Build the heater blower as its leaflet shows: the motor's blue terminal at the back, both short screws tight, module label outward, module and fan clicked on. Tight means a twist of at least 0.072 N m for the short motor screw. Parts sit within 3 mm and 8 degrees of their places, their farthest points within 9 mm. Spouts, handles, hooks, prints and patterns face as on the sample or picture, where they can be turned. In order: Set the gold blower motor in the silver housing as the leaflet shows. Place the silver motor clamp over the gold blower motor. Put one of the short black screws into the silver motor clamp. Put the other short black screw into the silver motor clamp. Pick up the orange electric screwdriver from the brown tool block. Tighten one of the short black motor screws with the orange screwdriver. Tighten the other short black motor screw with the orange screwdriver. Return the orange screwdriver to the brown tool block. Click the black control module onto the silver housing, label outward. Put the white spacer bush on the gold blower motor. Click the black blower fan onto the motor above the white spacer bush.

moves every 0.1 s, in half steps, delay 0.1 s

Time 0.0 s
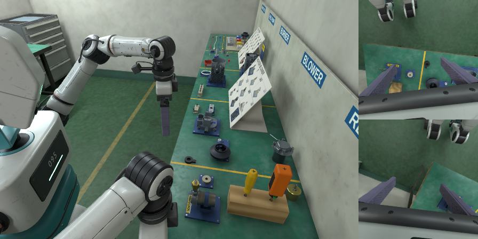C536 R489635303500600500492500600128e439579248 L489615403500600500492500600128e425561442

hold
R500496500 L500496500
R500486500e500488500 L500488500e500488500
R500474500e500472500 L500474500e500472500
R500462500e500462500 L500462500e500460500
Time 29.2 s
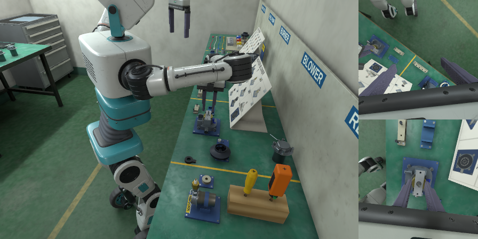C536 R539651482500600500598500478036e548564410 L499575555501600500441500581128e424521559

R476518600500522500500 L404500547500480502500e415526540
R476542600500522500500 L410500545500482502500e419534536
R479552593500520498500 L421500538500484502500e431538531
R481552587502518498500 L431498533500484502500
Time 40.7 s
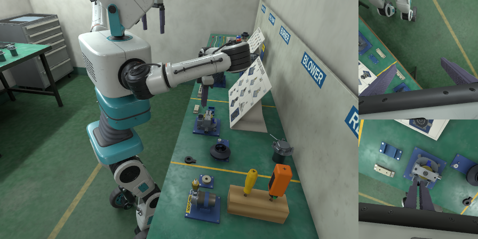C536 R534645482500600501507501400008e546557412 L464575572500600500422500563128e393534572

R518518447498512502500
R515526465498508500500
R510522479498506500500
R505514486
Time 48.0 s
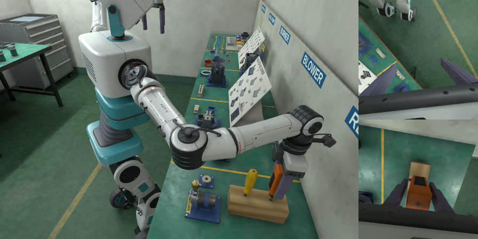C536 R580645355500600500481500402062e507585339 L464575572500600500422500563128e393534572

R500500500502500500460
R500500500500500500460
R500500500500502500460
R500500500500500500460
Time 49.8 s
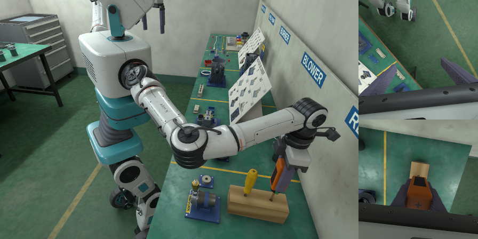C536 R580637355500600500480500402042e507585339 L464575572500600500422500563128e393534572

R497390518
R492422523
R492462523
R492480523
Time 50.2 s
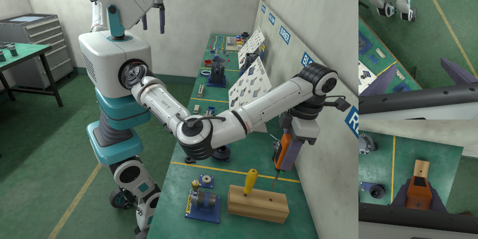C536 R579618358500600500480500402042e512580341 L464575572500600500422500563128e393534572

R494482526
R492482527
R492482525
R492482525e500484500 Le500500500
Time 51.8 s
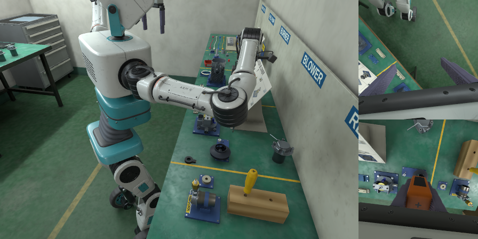C536 R559614429500600499480499402042e533571361 L464575572500600500422500563128e393534572

R467504620
R467504620
R467504620
R467504618e526486606
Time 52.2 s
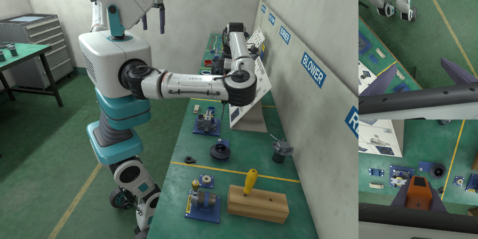C536 R551615456500600499480499402042e544568381 L464575572500600500422500563128e393534572

R467506612e516486600
R470508600e509492593
R475514584e502494576
R483518565e500500556
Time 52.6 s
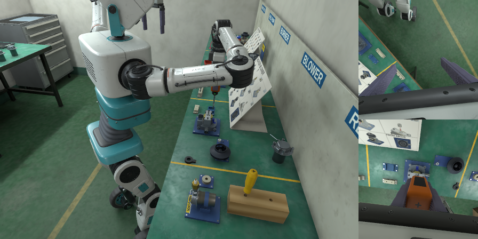C536 R544617479500600499480499402042e548566404 L464575572500600500422500563128e393534572

R488516545
R494514528
R497510514
R498504506
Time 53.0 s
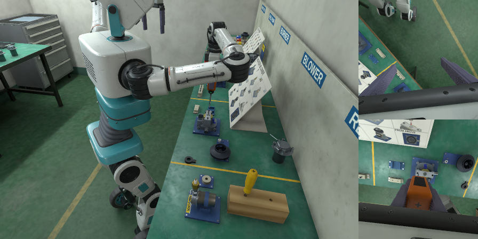C536 R542621488500600500480500402042e548567414 L464575572500600500422500563128e393534572

hold
hold
hold
R500506500
R498514500
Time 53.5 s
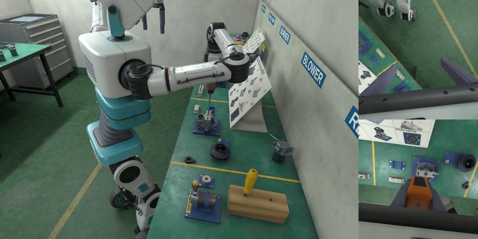C536 R542622488500600500480500402042e548567415 L464575572500600500422500563128e393534572

R498520500
R500520500
R500520500
R498518500
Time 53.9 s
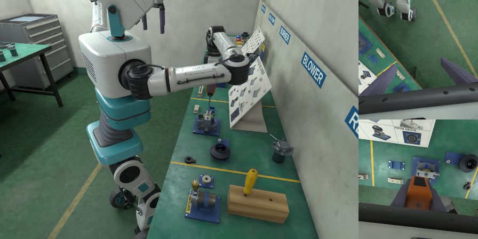C536 R542626489500600500480500402042e548569415 L464575572500600500422500563128e393534572

R498524500
R500528500
R500528500
hold
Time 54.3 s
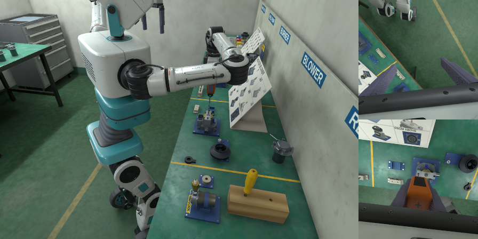C536 R541626489501600500480500402042e548569415 L463575572500600500422500563128e393534572

hold
hold
hold
hold
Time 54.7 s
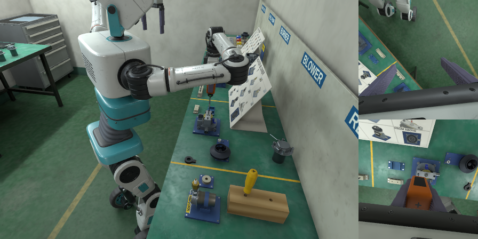C536 R541626489501600500480500402042e548569415 L463575572500600500422500563128e393534572

hold
hold
hold
hold
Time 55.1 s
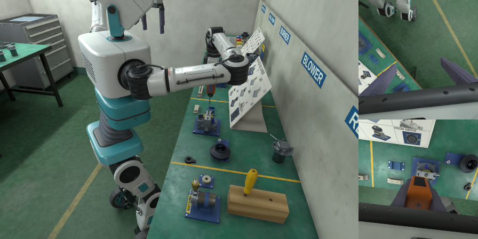C536 R541626489501600500480500402042e548569415 L463575572500600500422500563128e393534572

hold
hold
hold
hold
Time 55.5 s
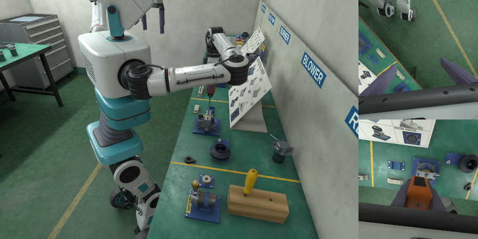C536 R541626489501600500480500402042e548569415 L463575572500600500422500563128e393534572

hold
hold
hold
hold
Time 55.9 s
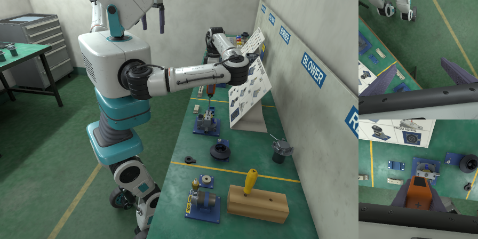C536 R541627489501600500480500402042e548569415 L463575572500600500422500563128e393534572

hold
hold
hold
hold
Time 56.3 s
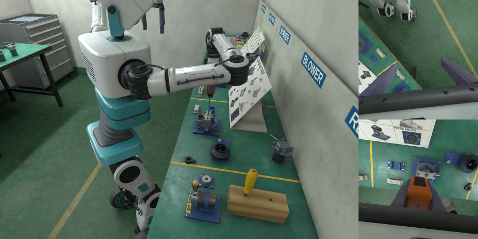C536 R542627488501600500480500402042e548569415 L463575572500600500422500563128e393534572

hold
hold
hold
hold
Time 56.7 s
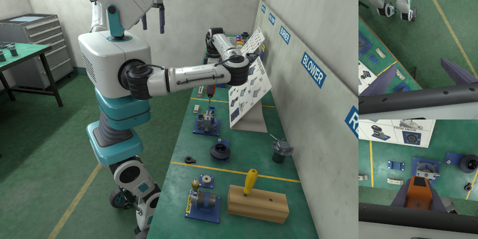C536 R542627488501600500480500402042e548569415 L463575572500600500422500563128e393534572

hold
hold
hold
hold
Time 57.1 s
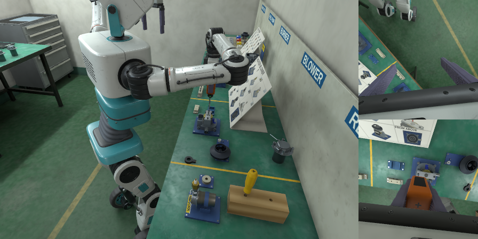C536 R541627489501600499482499402042e548569415 L463575572500600500422500563128e393534572

hold
hold
R500512498502496502500
R500502498502490502500
R498480498500488502500
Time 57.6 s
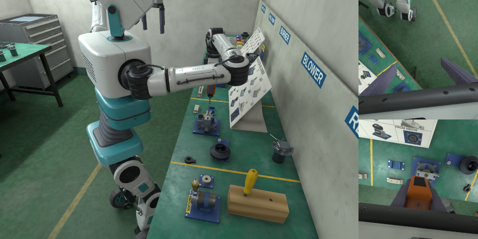C536 R542627488501600500484500401042e548569415 L463575572500600500422500563128e393534572

R496456494500492502500
R493450467
R487464435
R486484423
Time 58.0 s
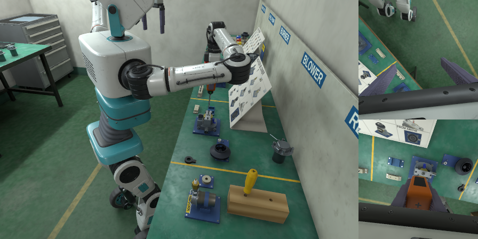C536 R540620484500600500489500401042e548567412 L464575572500600500422500563128e393534572

R485500429
R490520453
R494536477
R499536492
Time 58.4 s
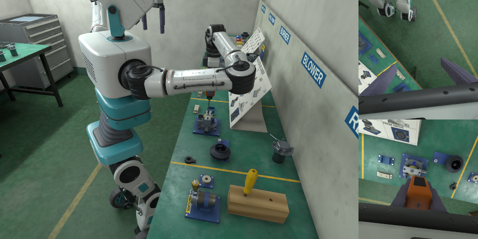C536 R538621471500600501489500401042e548568398 L464575572500600500422500563128e393534572

R500526498
R500520500
R498518500
R498524500
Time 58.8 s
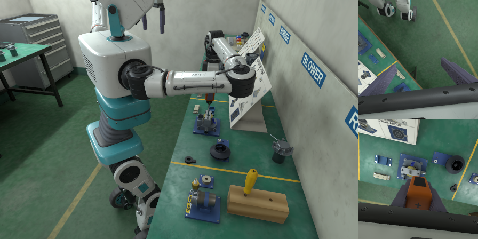C536 R538626470501600500489500401042e548571397 L464575572500600500422500563128e393534572

R498528500
hold
R500528500
hold
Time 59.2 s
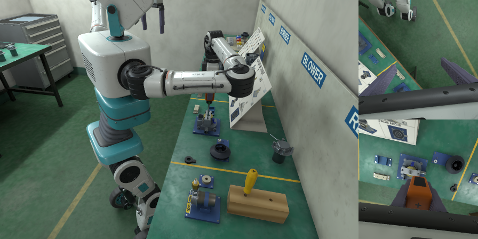C536 R538626470501600500489500401042e548571397 L463575572500600500422500563128e393534572

hold
hold
hold
hold
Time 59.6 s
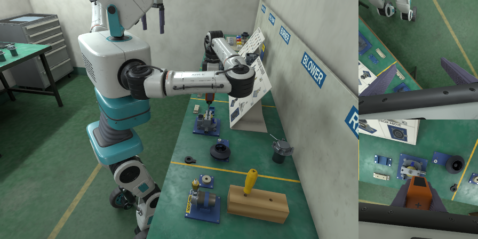C536 R538626470501600500489500401042e548571397 L463575572500600500422500563128e393534572

hold
hold
hold
hold
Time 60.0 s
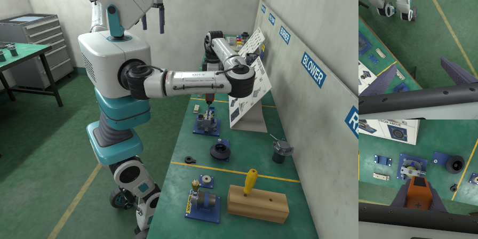C536 R538626470501600500489500401042e548571397 L463575572500600500422500563128e393534572

hold
hold
hold
hold
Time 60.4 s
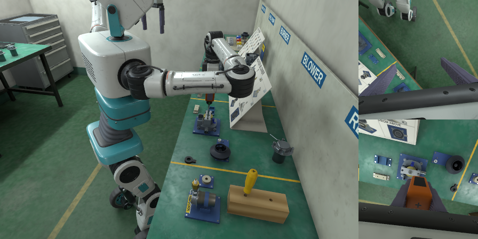C536 R538627470501600500489500401042e548571397 L463575572500600500422500563128e393534572

hold
hold
hold
hold
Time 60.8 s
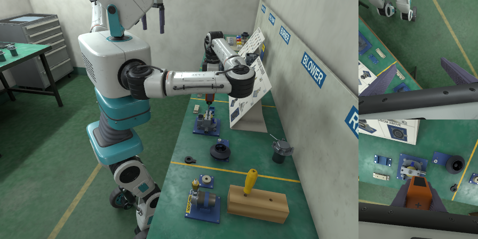C536 R538627470501600500489500401042e548571397 L463575572500600500422500563128e393534572

hold
R498520500
hold
hold
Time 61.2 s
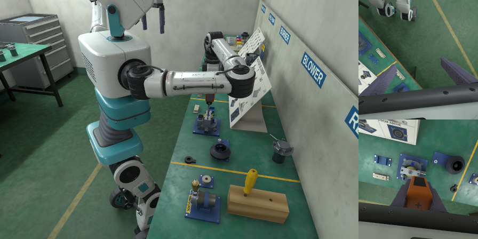C536 R538627470501600500489500401042e548571397 L463575572500600500422500563128e393534572

hold
hold
hold
hold
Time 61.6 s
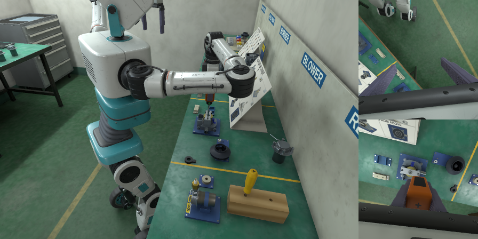C536 R538627470501600500491500400042e548571397 L463575572500600500422500563128e393534572

hold
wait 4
R498512500502498502500
R498500498502490502500
R500476494500490502500
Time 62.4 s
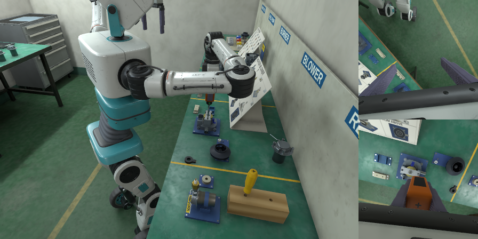C536 R538627470501600500493500400042e548571397 L463575572500600500422500563128e393534572

R505452482500494502500
R518452449
R533470412500504500500
R541482391e468500393
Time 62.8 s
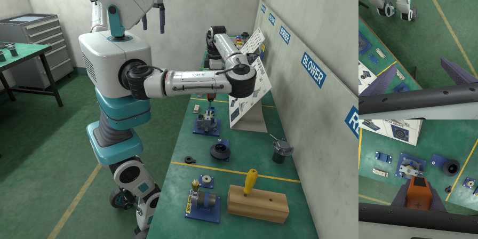C536 R540620465500600500498500400042e547569392 L464575572500600500422500563128e393534572

R541486387500504500500
R539486387498506500500
R539486387498506500500
R541488389498506500500
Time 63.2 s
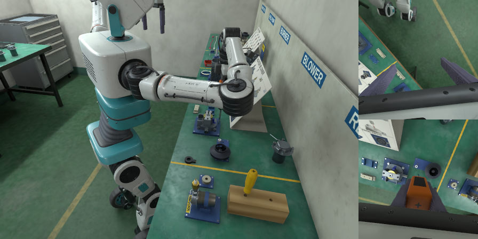C536 R548617441500600501494501400042e538570369 L464575572500600500422500563128e393534572

R541488387498506500500
R541486387498504500500
R543486389498504500500
R543490387498506500500
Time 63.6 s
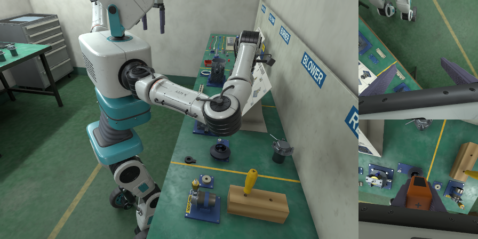C536 R557614416500600501490501400042e526574353 L464575572500600500422500563128e393534572

R541492387498506500500
R541492387500506498500
R541494387498506498500
R543498389498504500500
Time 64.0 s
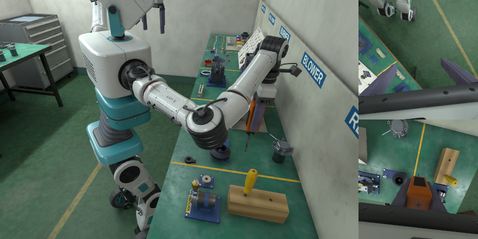C536 R566612391499600501486501401042e516576344 L464575572500600500422500563128e393534572

R543504391498504500500
R540516393498506498500
R538530401
R530546422498504498500
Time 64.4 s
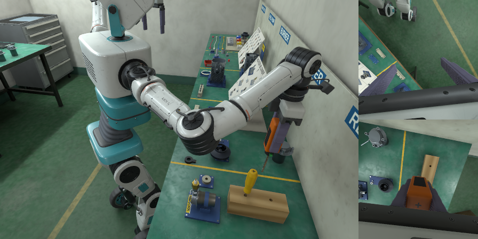C536 R575614367499600501482501402042e511576341 L464575572500600500422500563128e393534572

R522560450
R512560475e490510493 Le500498500
R505550492
R504532502
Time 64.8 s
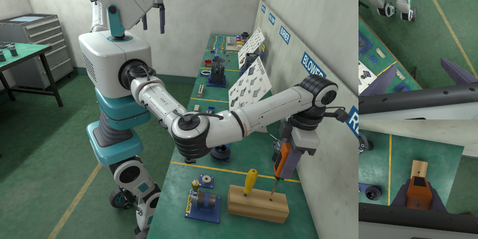C536 R579626355499600500480500402042e508577339 L464575572500600500422500563128e393534572

R500520502
hold
R500500500
hold
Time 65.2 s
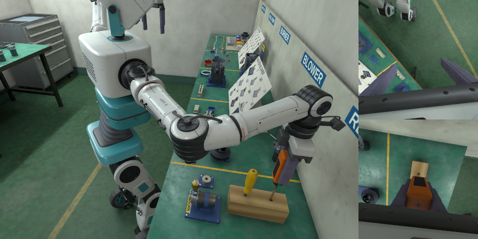C536 R580631355500600500481500402042e507578339 L464575572500600500422500563128e393534572

hold
R500508500
R500520500
R500536500
R500554500
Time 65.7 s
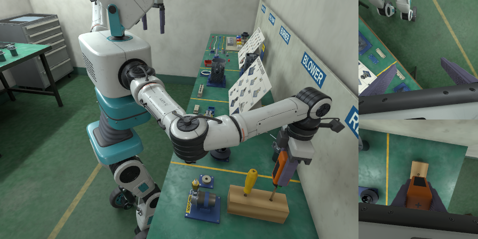C536 R580632355500600500481500402042e507578339 L464575572500600500422500563128e393534572

R502574498
R504582496
R502534498
R498508502
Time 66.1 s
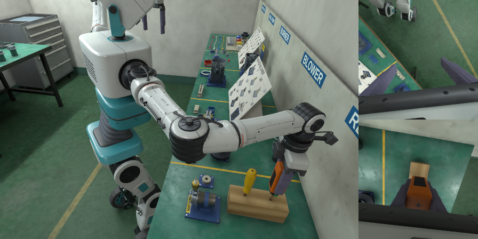C536 R580644354499600501480500402042e507578338 L464575572500600500422500563128e393534572

R500502502
hold
R500500500
hold
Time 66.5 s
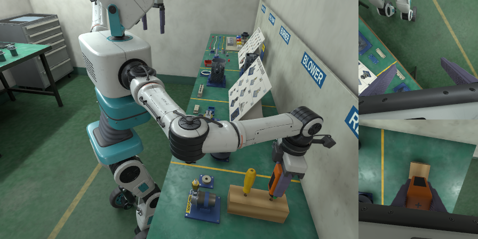C536 R580646354500600500480500402042e507578338 L464575572500600500422500563128e393534572

R500500500500500500514
hold
hold
hold
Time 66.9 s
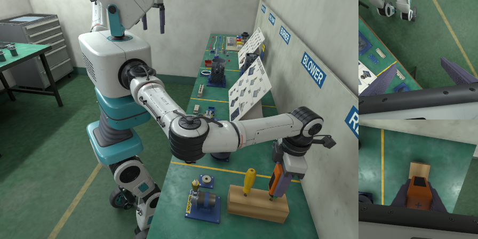C536 R580646355500600500480500402050e507578338 L464575572500600500422500563128e393534572

hold
hold
R500486500
R500470500
